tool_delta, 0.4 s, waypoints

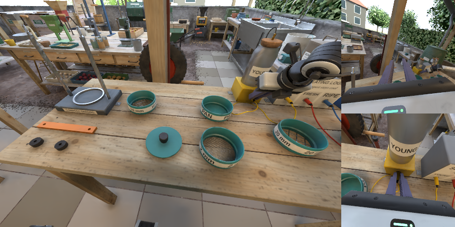R 359 304 422, 9 79 61, 99 -1 -14, 11. L -352 -32 315, 68 9 73, 70 -41 -59, 30. Base. Camera 1216, 0 69 72, 100 0 0

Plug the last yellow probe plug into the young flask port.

R505499503501504500489 L500498502500500500500 B500500501
